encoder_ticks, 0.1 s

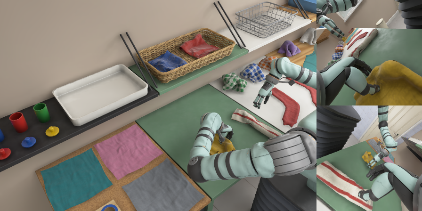R joints 32 48 -19 108 116 -102 -17, 426 -194 134, 0 0 -100, 1 100 0, 40, tips 12 13 104, 18 66 105, 3 66 105. L joints 47 34 -55 91 94 -66 -24, 436 29 18, 0 -3 -100, 0 100 -3, 38, tips 12 -14 105, 18 -65 106, 3 -65 106. Torso joints 236. Base. Camera -146 796 1028, 64 -42 -65, -58 -81 -4
2411,2590,1834,3282,3370,886,1855,40,12,13,104,18,66,105,3,66,105,2586,2434,1425,3079,3119,1296,1774,38,12,-14,105,18,-65,106,3,-65,106,236,0,0,2048

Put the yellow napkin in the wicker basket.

2411,2590,1834,3282,3370,886,1855,40,13,14,104,18,65,105,3,65,105,2584,2433,1424,3075,3118,1298,1770,38,12,-14,105,18,-65,106,3,-65,105,236,0,0,2048
